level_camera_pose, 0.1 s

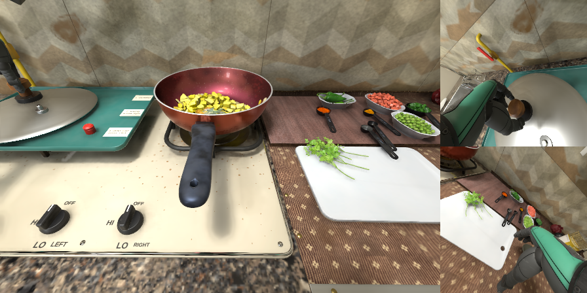R 451 200 173, 0 100 0, 0 0 100, 96, tips 15 -12 123, 21 106 124, 4 106 125, -13 107 122, -28 104 102. L -488 171 437, -1 100 0, 64 0 -77, 28, tips 17 -18 125, 14 -77 126, 7 -44 73, -9 -41 65, -21 -40 58. Base. Head 0 24. Camera 305, 0 65 76, 100 0 0
R613550293500600500500500600096t500500500i500500500m500500500r500500500l500500500 L378543359499600500564500423028t500500500i500500500m500500500r500500500l500500500 B500500500 E500500

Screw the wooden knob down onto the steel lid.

L378543359499600500564500423007t500490499i501510499m500499501l500500501
